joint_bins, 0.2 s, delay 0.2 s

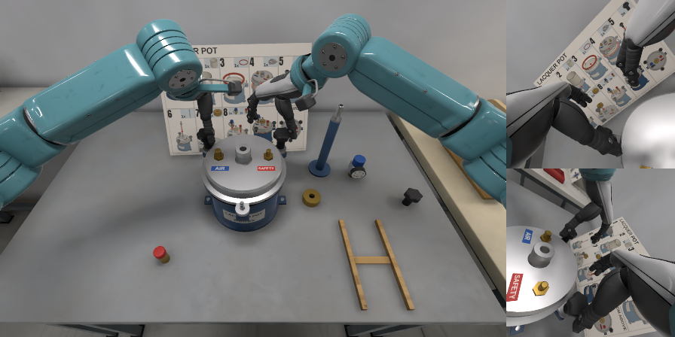R joints 85 25 -65 89 69 -71 8, 584 -40 944, 0 0 -100, 64 77 0, 93, tips 5 -9 123, 21 99 126, 4 99 125. L joints 84 25 -66 98 41 -95 66, 598 105 944, 0 0 -100, -99 -10 0, 94, tips 27 10 124, 22 -99 126, 4 -99 126. Torso joints 232. Base. Head 0 50. Camera 176 -2 1282, 64 0 -77, 0 -100 0

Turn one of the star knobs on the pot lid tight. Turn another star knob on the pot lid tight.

130 120 129 108 131 131 116 246 131 131 129 128 128 128 128 128 128 131 117 127 108 126 134 122 253 125 124 129 128 128 128 128 128 128 128 128 128 128 128 128
